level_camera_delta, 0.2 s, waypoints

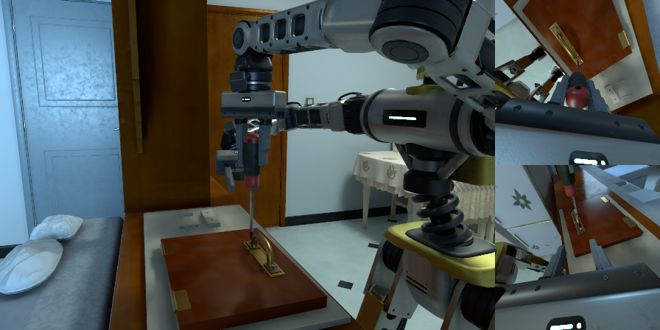R -8 184 763, 16 41 -90, -98 0 -17, 45. L 10 97 623, 0 100 -1, -86 0 51, 33. Base. Camera 298, 0 17 98, 100 0 0

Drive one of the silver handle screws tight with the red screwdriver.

R500501500 L500500500501444500467 B500500500
